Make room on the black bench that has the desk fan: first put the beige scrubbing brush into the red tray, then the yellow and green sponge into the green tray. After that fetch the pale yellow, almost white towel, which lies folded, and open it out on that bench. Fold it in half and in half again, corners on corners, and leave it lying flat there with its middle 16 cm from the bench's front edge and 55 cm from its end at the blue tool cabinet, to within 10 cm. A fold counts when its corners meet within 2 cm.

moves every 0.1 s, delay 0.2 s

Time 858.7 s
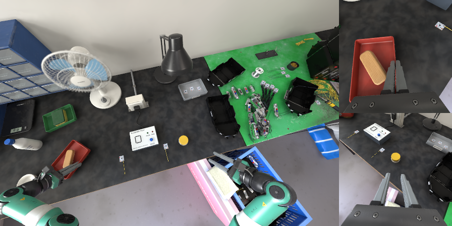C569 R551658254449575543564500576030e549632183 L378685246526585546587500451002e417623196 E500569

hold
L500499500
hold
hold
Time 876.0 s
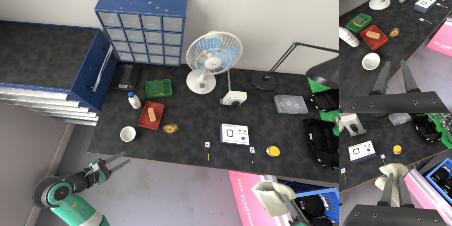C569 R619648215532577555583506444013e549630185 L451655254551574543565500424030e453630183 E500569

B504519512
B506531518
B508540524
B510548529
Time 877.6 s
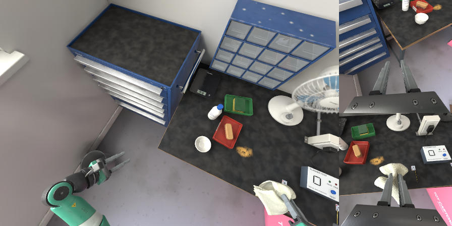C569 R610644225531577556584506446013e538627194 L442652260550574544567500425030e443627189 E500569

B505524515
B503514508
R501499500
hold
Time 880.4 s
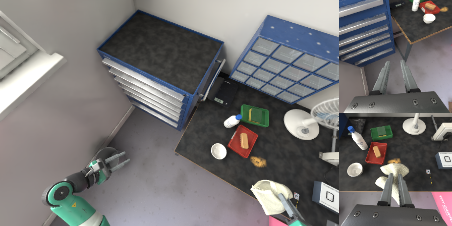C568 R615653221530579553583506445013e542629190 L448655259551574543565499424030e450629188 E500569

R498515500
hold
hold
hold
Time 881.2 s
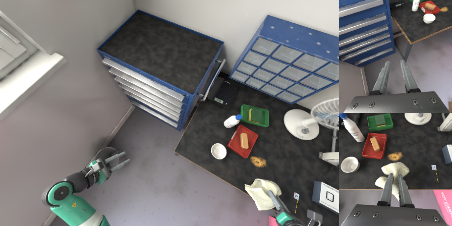C568 R614662221528582550583505445013e539629190 L448655259551574543565499424030e450629188 E500569

hold
hold
hold
hold
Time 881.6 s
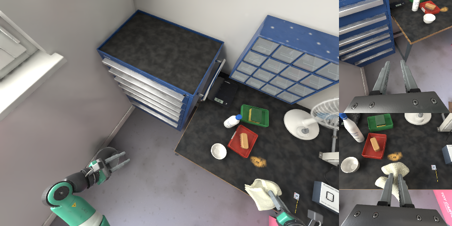C568 R614662221528582550583505445013e540629190 L448655259551574543565499424030e450629188 E500569

hold
hold
hold
hold
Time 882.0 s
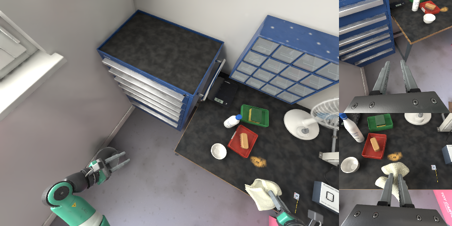C568 R614662221528582550583505445013e539629190 L448655259551574543565499424030e450629188 E500569

hold
hold
hold
hold
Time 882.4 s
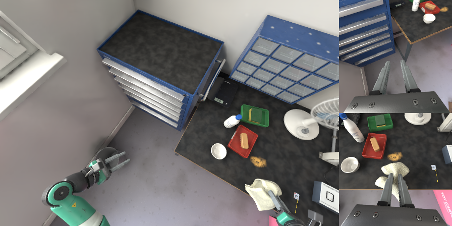C568 R614662221528582550583505445013e539629190 L448655259551574543565499424030e450629188 E500569

hold
R502506503
R504513507
R508524513
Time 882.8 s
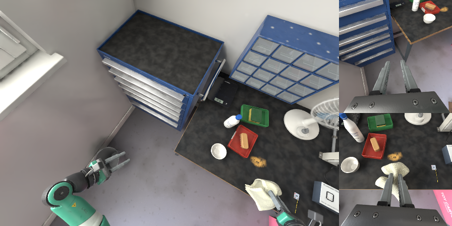C568 R614662221528582550583505445013e539629190 L448655259551574543565499424030e450629188 E500569

R511533518
R515540521
R516542524
R518541526
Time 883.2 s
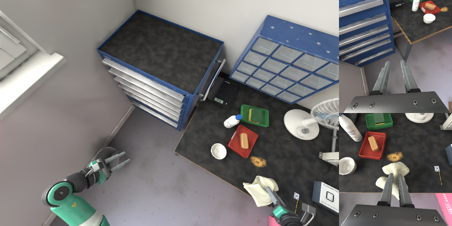C568 R617672226528582550583505445013e541629189 L448655259551574543565499424030e450629188 E500569

R519538529
R520534530
R520529531
R519524529
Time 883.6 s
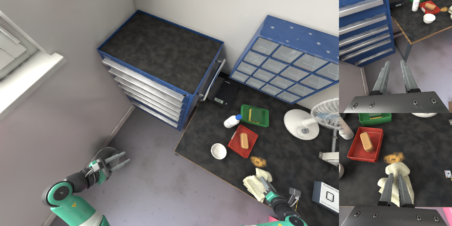C568 R623686236528582550583505445013e549629190 L448655259551574543565499424030e450629188 E500569

R517518526
R513512519
R509507513
R504504507
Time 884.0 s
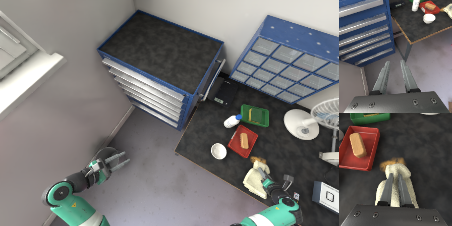C568 R630695246528582550583505445013e559628194 L448655259551574543565499424030e450629188 E500569

R502502504
hold
hold
hold
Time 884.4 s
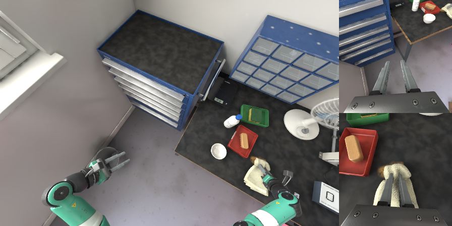C568 R632696248528582550583505445013e560628195 L448655259551574543565499424030e450629188 E500569

hold
hold
hold
R500501501500500500539
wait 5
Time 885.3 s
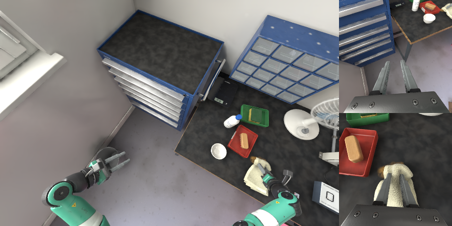C568 R632696248528582550583505445038e560628195 L448655259551574543565500424030e450629188 E500569

hold
hold
R500497499
R500490499
R497480498500499501496
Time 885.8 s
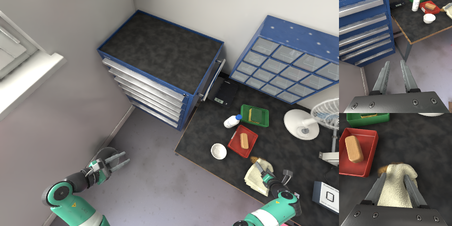C568 R632695248528582550583505445052e560628195 L448655259551574543565500424030e450629188 E500569

R492470496500497500500
R481467493499494500500
R465474489497490500496
R451485485496486500500
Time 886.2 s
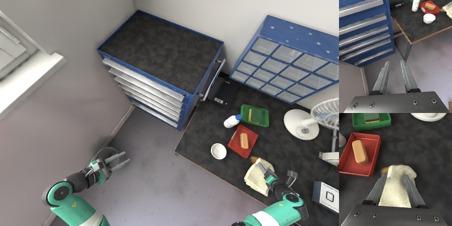C568 R629686247527582550585505447048e557629193 L448655259551574543565499424030e450629188 E500569

R440494482495482500496
R435499480495480500500
R433501479495480501496
R432501478495480501500
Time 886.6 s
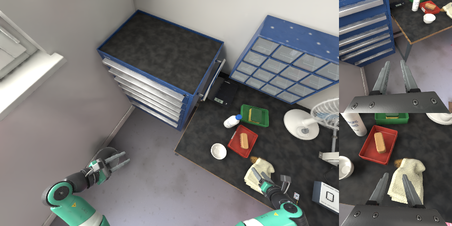C568 R610682241518585550593501464040e543629188 L448655259551574543565500424030e450629188 E500569

R432501478494480500500
R432501478494479500500
R432501478494479500500
R434501478495480501500
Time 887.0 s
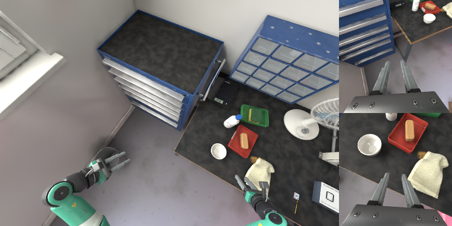C568 R586683233506588546599499488036e527626181 L448655259551574543565500424030e450629188 E500569

R436501479495481501500
R444501481496483501500
R457501485496487500500
R472501490498491500500
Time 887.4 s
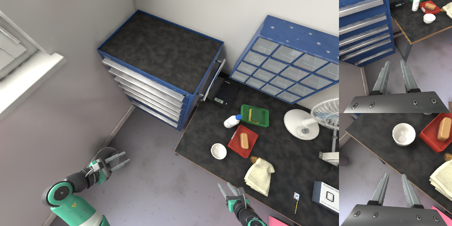C568 R563683226495591541599500512036e514619172 L448655259551574543565500424030e450629188 E500569

R486500495
hold
hold
hold
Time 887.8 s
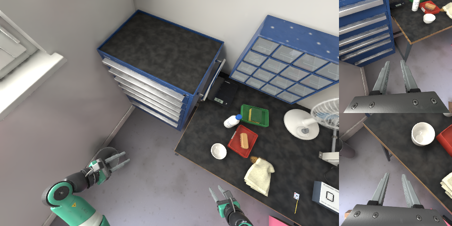C568 R556683223493592539598500520036e512615166 L448655259551574543565499424030e450629188 E500569

hold
B498497503
B493492510
B486485520
B480478529
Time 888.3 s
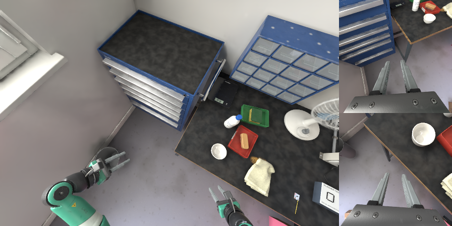C568 R556683223492592539598500520036e513615165 L448655258551574544566500425030e451629187 E500569

B475471538
R501500500 B471465545
B467460552
B463455558
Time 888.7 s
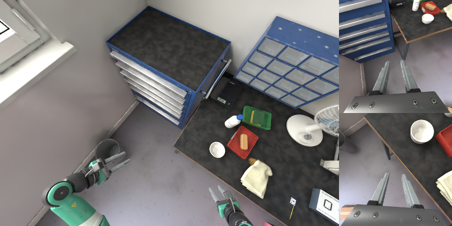C569 R560678220490592538597500524036e519611161 L450650251549574546569499427030e456624180 E500569

B460451563
B457448567
B456446569
B455444571
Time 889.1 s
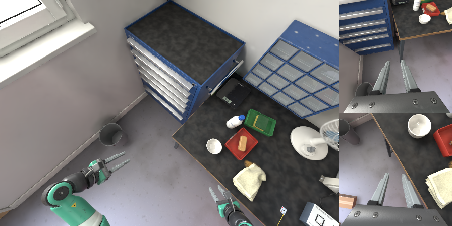C569 R566685213490592538597500525036e526617154 L456657243549574546569499428030e462631173 E500569

B455444571
R501500501500500500500 B456445571
B457447568
B459449565
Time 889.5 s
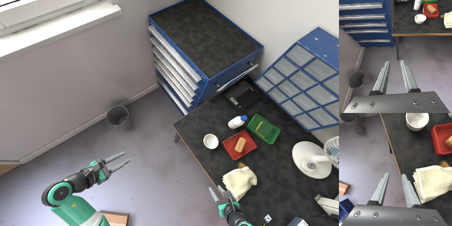C569 R561680217490592538597500525036e520613158 L451652247549574546569499428030e457627177 E500569

B462453560
B465458555
B469463548
B473469541
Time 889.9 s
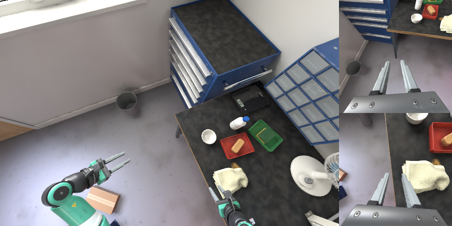C569 R556682213491592538597500523036e514614154 L447654245550574545568499426030e451628175 E500569

B479475533
B484482524
B490489515
hold
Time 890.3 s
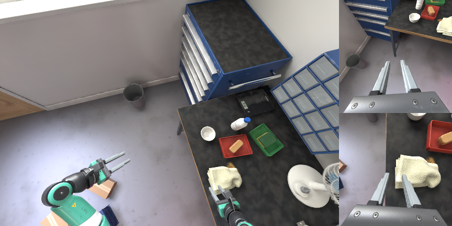C569 R560689219492592538598500521036e517621161 L452660253551574544566499425030e454635182 E500569

hold
hold
R504505506502500500500 B500499501
R510512512503500501500
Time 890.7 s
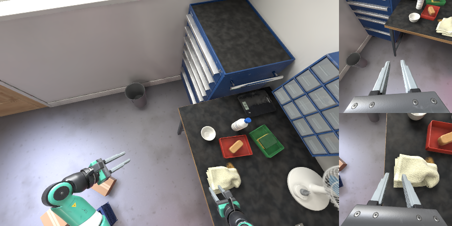C568 R560683222492592538598500520036e517615164 L452654257551574544566500425030e454629186 E500569

R515520521505499501500
R517526524506499501500
R513526520506500501500
R508523514
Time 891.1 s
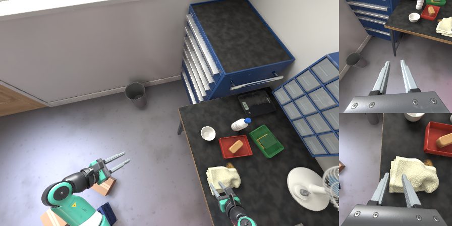C569 R559690218491590543598500519036e515620159 L447655250552574542564500423030e448630179 E500569

R503517507
R500512504
hold
hold
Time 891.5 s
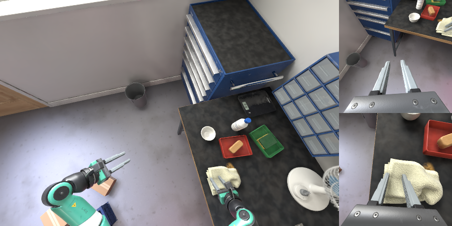C568 R566696231490588546598500521036e526622170 L452654256551574544566499425030e454629186 E500569

hold
R500501500500500500496
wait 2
R500501500500500500496
hold
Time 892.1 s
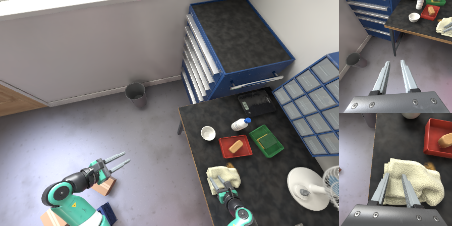C568 R566696232490588546598500521032e526622170 L452654257551574544566499425030e454629186 E500569

R500500500500500500496
hold
R499501500500500500496
R499501500
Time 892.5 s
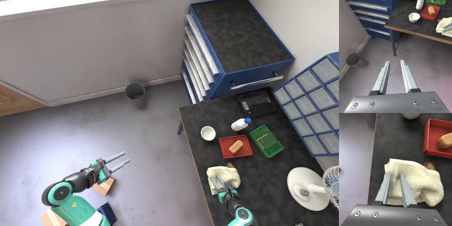C568 R566696232490588546598500521025e526622170 L452654257551574544566499425030e454629186 E500569

R499501500500499500496
hold
R500501499499500500496
hold
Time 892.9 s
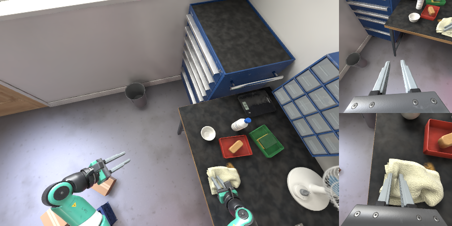C569 R561697222491588547598500519018e519623161 L447655250552574542564499423030e448630179 E500569

R500501499500500500496
hold
R499501499500500500497
hold
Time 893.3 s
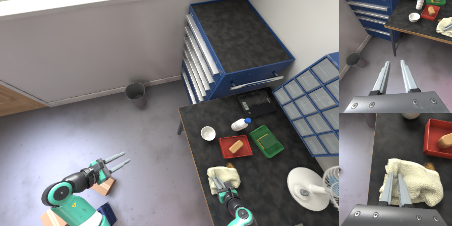C568 R566696232490588546598500521012e526622170 L452654257551574544566499425030e454629186 E500569

R499501499499500500497
hold
hold
hold
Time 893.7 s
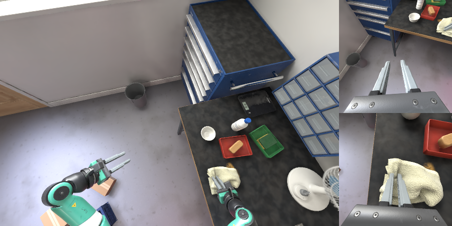C569 R561697222492588546598499519010e519623161 L447655250552574542564499423030e448630179 E500569

hold
R499501500500500501512
hold
hold
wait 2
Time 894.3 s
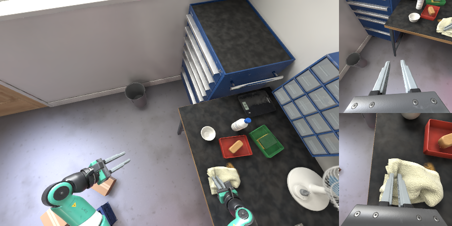C569 R561697222491588547598500519020e519623161 L447655250552574542564499423030e448630179 E500569

R500500499
R500499499
R500497499
R500496499
hold
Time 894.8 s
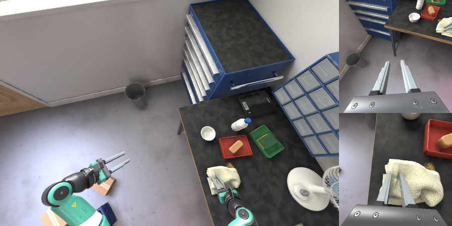C568 R566696232490588546598500521022e526622170 L452654257551574544566499425030e454629186 E500569

R500498500
hold
hold
hold
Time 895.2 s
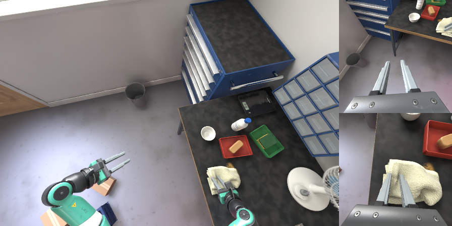C568 R566695232490588546598500521022e526622170 L452654257551574544566499425030e454629186 E500569

R500500500500500500496
hold
R500500500500500500496
hold
R500500500500500500496
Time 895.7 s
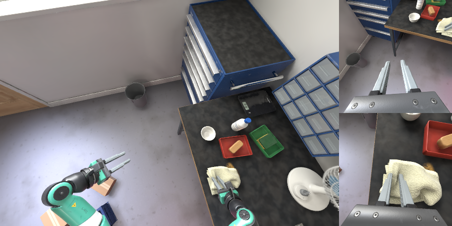C568 R566695232490588546598500521015e526622170 L452654257551574544566499425030e454629186 E500569

hold
R500500500500500500497
hold
R499501500500500500497
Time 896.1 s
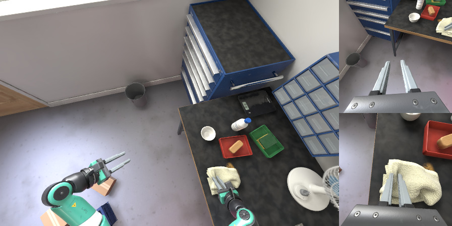C568 R566695232490588546598500521009e526622170 L452654257551574544566499425030e454629186 E500569

hold
hold
R500500500
hold
hold
